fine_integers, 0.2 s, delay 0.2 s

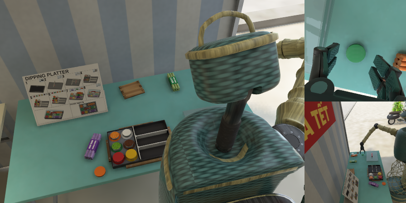R 754 -362 863, 0 0 -100, 100 3 0, 79. Base. Camera -292 244 2039, 66 -12 -74, -21 -98 -3
75443,-36231,86264,-21864,-22556,20,7949,0,0,0

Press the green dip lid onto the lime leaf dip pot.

75616,-36419,83069,-21864,-22550,18,7948,-1,0,-3
